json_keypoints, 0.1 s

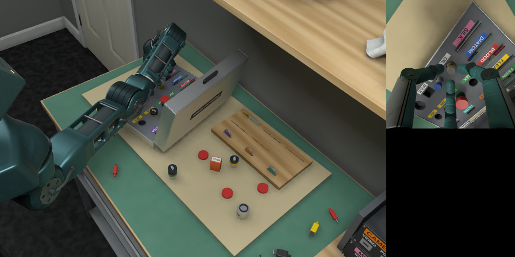R 604 374 962, 10 12 -99, 39 -92 -7, 29, tips 0 -23 152, 19 11 152, -20 12 152. Base. Camera 92 -593 1900, 38 55 -75, 83 -55 1
{"arm": {"points": [591.7, 359.7, 1080.1, 594.0, 396.8, 963.4, 613.3, 351.8, 959.8], "thumb": [0.0, -22.6, 152.3], "index": [19.4, 11.2, 151.8], "middle": [-20.3, 11.7, 152.1]}, "base": [0.0, 0.0, 0.000]}

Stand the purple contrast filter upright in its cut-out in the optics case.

{"arm": {"points": [604.2, 341.5, 1100.8, 607.4, 377.3, 984.5, 622.4, 339.9, 980.5], "thumb": [0.0, -17.6, 152.3], "index": [16.4, 9.2, 151.8], "middle": [-16.3, 9.7, 152.1]}}
